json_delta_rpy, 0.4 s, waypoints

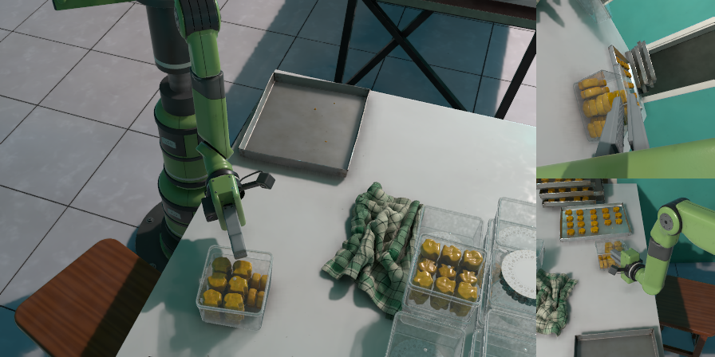R 609 27 747, 99 1 -15, 15 -12 98, 8. Camera 1239 -70 1626, -66 15 -73, 23 97 0

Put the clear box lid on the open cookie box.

{"arm": {"position": {"x": -0.1, "y": 1.1, "z": -2.5}, "rotation": {"roll": -2.3, "pitch": 1.1, "yaw": 0.0}, "grip": 0.22}}
